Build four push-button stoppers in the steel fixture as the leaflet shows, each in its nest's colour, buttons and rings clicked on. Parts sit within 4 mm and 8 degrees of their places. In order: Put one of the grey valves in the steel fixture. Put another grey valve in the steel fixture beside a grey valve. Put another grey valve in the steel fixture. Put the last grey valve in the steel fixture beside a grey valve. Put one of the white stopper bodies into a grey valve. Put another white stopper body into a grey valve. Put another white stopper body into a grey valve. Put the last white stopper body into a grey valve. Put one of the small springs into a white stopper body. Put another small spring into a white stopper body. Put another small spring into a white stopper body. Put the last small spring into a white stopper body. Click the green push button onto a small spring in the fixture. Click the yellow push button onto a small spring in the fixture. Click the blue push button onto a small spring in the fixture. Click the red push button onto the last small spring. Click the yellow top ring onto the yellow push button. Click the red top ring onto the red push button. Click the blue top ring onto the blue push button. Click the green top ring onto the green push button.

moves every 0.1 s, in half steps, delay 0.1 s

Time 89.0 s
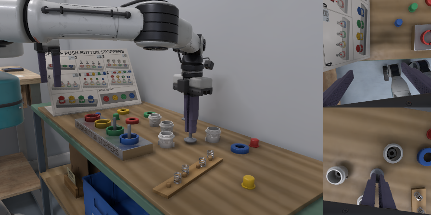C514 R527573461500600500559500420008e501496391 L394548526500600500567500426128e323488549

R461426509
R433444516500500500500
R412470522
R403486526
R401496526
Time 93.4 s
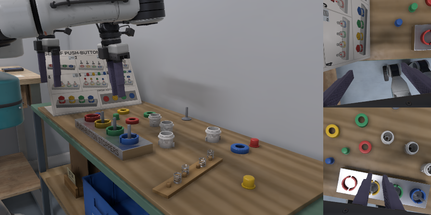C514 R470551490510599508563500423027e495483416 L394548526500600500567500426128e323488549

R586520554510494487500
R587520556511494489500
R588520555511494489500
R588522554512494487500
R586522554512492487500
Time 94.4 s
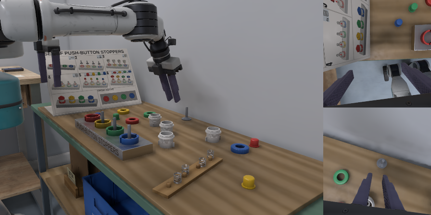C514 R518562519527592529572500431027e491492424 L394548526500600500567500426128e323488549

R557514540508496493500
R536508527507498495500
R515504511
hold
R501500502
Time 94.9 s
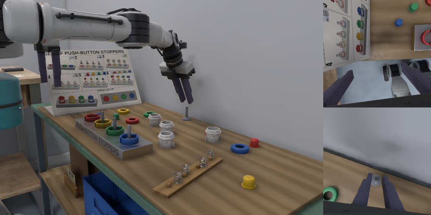C514 R529564526530589534574500433027e486497432 L394548526500600500567500426128e323488549

hold
hold
hold
R500516500
R500530500
R498538501
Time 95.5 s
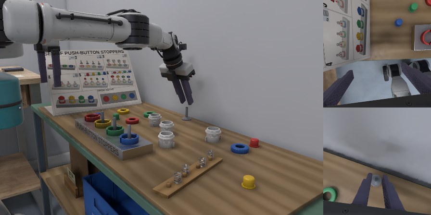C514 R529567526531589534574500433027e486498432 L394548526500600500567500426128e323488549

R498540501
R500534500
R499528498499500498473
R500516500
R499506503
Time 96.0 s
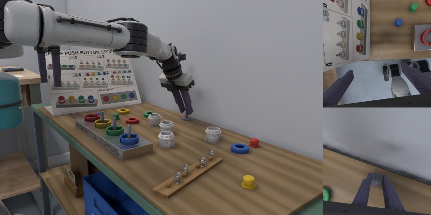C514 R529576526531589534574500433027e484503433 L394548526500600500567500426128e323488549

R500502500
hold
hold
hold
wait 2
R499476498
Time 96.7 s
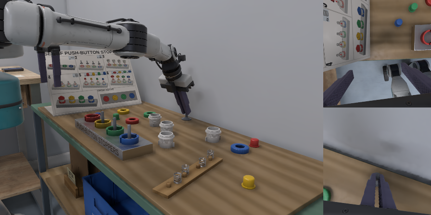C514 R529576526531589534574500433008e484503433 L394548526500600500567500426128e323488549

R495452498
R471436492
R444438483
R421458475
R406482468
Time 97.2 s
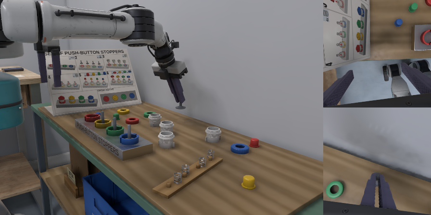C514 R518562523532588534574499433008e490494425 L394548526500600500567500426128e323488549

R399494467
R396496466499500503500
R394496466
R397496468
R397496468
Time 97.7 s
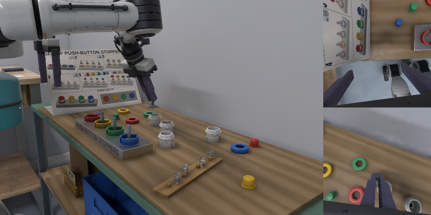C514 R493560514532588535574500433008e493490420 L394548526500600500567500426128e323488549

R395496468
R395496468
R395496468
R397496468
R399496467
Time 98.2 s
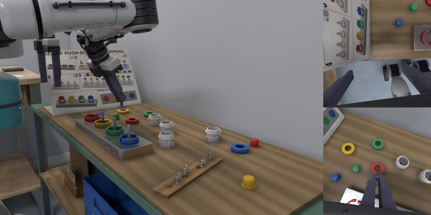C514 R464559505532588535574500433008e491487424 L394548526500600500567500426128e323488549

R402496470
R412500472
R438514479
R465526488
R485520495
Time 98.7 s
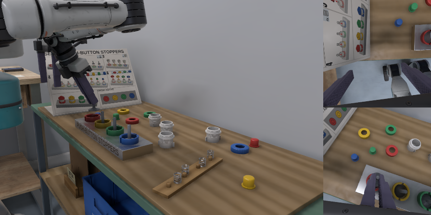C514 R441561498532589534574500433008e482488436 L394548526500600500567500426128e323488549

hold
hold
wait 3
R501500502
hold
hold
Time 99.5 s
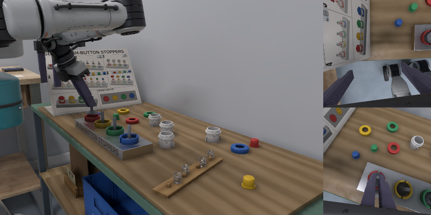C514 R441562498531589534574500433008e482488436 L394548526500600500567500426128e323488549

hold
R500514500
R500528500
R500530500
R500526500
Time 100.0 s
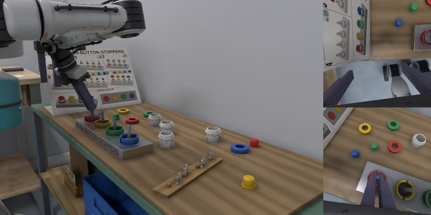C514 R441566498531589534574500433008e482490436 L394548526500600500567500426128e323488549

R500516500
hold
hold
R500502500500500500519
hold
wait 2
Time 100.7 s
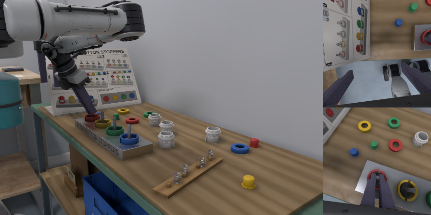C514 R441569498531588534574500433010e482492436 L394548526500600500567500426128e323488549

hold
hold
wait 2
R500496500
R500476500
R502452499
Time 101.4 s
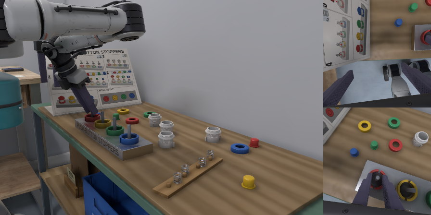C514 R441568498531589534574500433027e482492436 L394548526500600500567500426128e323488549

R504430494495500504500
R508416488490500508500 L504500499500500500460
R521416472489500511500 L524504495502502499460
R536426456489500511500 L546510492503504497460
R549448440488500509500 L572514487503506497500
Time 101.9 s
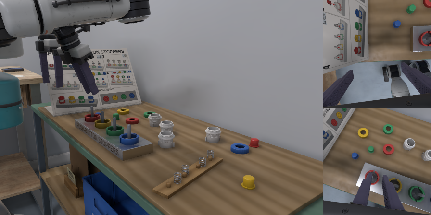C514 R445546492524593528574501433027e488480427 L399549525501600501566500425120e328488550

R559470427488500509500 L590518482502508495460
R564492423489500511500 L598520481504508494469
R565506420488502509500 L602520481506508493500e596496499
R565512419487502510500 L604518480506508493500
R565512419487500510500 L604518480503508492500
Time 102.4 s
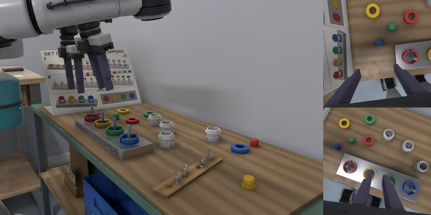C514 R461543473517597519574501433027e498481406 L423554521505600504560501420082e350488551

R565512420488500509500 L604520480503510492500
R565512420488500509500 L604520480505510491500
R565510420487500510500e500512408 L604520480505508491500
R565510420487500510500e493508412 L604520480503508492500
R564512423488500509500e488510421 L605518482503510492500
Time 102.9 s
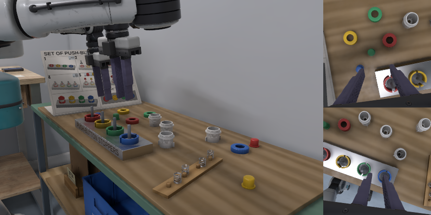C514 R479545450507599508574501433027e501486377 L452559515510599507554500416067e376490545

R561512426488502509500 L604520480505510491500
R550508437490502506500 L604518480505508490500
R537504453493500505500 L605518482503508490500
R520502475 L603518483503508492500
L597518483503508492500
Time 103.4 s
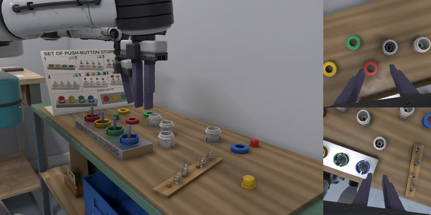C514 R493548433499600501574501433027e497489358 L484565508517598509546500411067e401494526

L581516487503508492500
L563512490
L535504495502502495500
hold
hold
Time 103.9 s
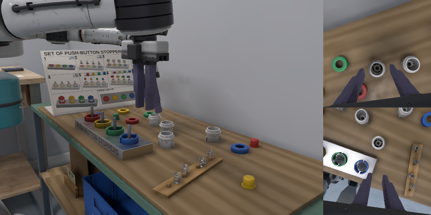C514 R493548433500600500574500433027e497489359 L497568505521597510542500409067e410497514

hold
L501514502
L501526504
L501532502
L500532500
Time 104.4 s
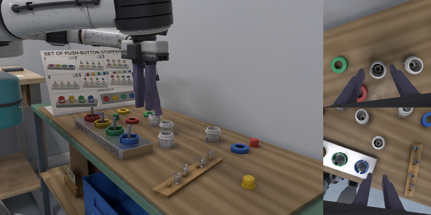C514 R493548433500600500574500433027e497489359 L498571506522597510542500409067e409498514

L500530500
L500524500500500500471
L500512500
L500504500
L500502500
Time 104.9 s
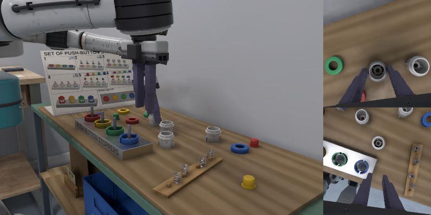C514 R493548433500600500574500433027e497489359 L498577506522597510542500409049e410502513

hold
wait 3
R509512512500512500540 L498480501
R518524525500524500500 L494456500500502500500
R523530530500530500500 L478438498500510500500
R523532530500532500500 L458432493498518501500
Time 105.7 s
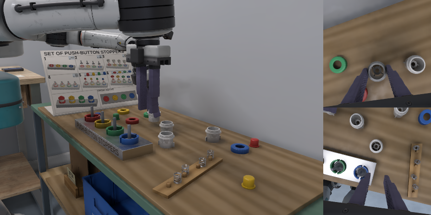C514 R496552438499600500563500422057e499490363 L495569506522597510539500408049e407497518

R521532531499532498500 L438434490498522501500
R523532532499532498500 L423442490499526503500
R523532532502532499500 L416446488499526503500
R523530532502532499500 L416446488499526503500
R523530532502534499500e505504530 L415446486499526503500
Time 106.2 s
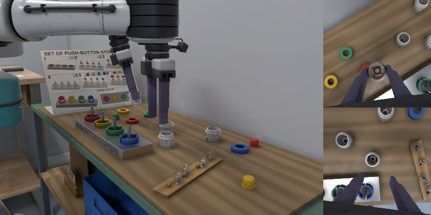C514 R502560446500600500539500408067e500493370 L477554503524597505519500402049e395490532

R523532532502532499500 L415448486499526503500
R523530530502526499500 L413456487499526503500
R519528527499522498500 L411466488501526502500
R511516517499512498500 L409492487501528502500
L413522487499526503500
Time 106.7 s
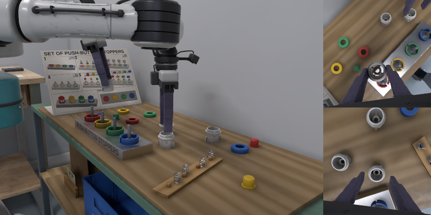C514 R507569454500600499514499401067e502495379 L453542500525597499494501400049e377484543

L438552490499524503500
L465572494499522503500
L486566497499514503500
L495546498500506500500
L497524499
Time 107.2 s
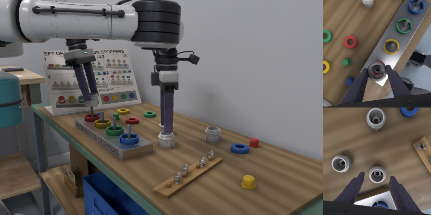C514 R508569454500600500513500401067e502495379 L441557498523597494476500403049e367492548

hold
hold
hold
R500520500 L500512500
R500538500 L500526500
R500542500 L502532499
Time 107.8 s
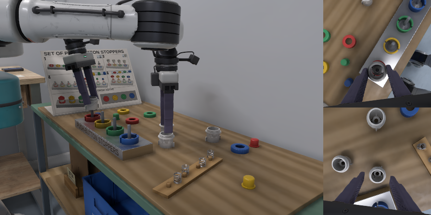C514 R508572454500600500514500401067e502497379 L441561498523597494475500403049e366495548

R500534500501500502471 L500530500
R500522500 L500528500
L500526500
R500502500 L500516500
hold
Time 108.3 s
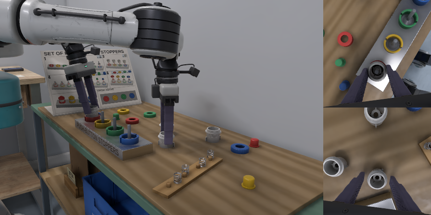C514 R508578454499600500514500401064e501499380 L441569498523597494475500403049e366498548

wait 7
R499502498
hold
hold
R496480500 L500500500500500500518
R487456505500498500500
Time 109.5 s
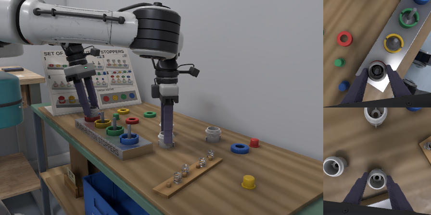C514 R507578453499600500514500401049e501499379 L441569498523597494475500403049e366498548

R468442517499486498500
R445442528500474500500 L500496500
R431442533500468500500 L501478502
R428444535500464500500 L499454503500498500500
R426446536498464501500e499470548 L494432507500486504500e499484503
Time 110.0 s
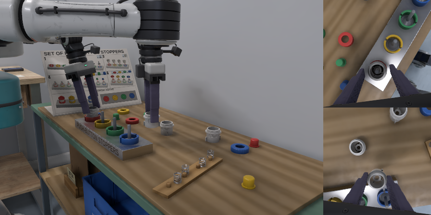C514 R494562460501600500533500406049e502494384 L441565498523597494475500403067e366497548

R428446535498464501500e499482530 L486422514501472508500e504452499
R426446536501464502500e493472552 L471428529502466510500
R426446536498466501500 L456438541500466511500
R423450539500466500500 L442462555500464511500
R421464540501464502500 L436484562500464511500
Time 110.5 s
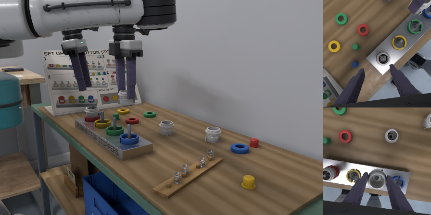C514 R474547470501600500563499423049e500486398 L433547506517599500503500400067e362486549

R421486540501464502500 L434496562498466512500
R424516536500466500500 L432502563497466510500
R443550529500466500500 L432506561497466510500
R466570518501470502500 L434506561497464510500
R486566508501480502500 L434508562498464512500
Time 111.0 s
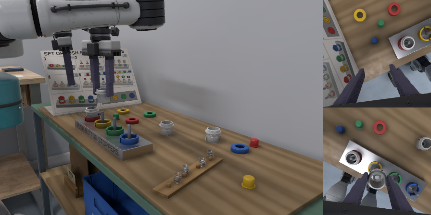C514 R455551479500600500586500448049e495486415 L414546523507600502536499407067e343487551

R494548502 L435506560497466510500
R500526500502498499500 L443504551497474508500
L456504541498482505500e456500492
L475502525499490503500e478494494
hold
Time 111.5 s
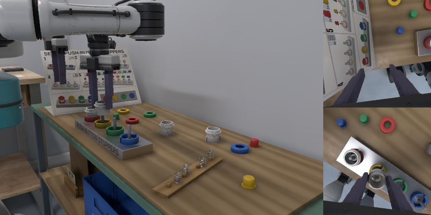C514 R454560480500600500589500454049e495492416 L399548538500600500559499419067e325488549

L500500500501500502500
hold
hold
hold
R500512500
R500526500
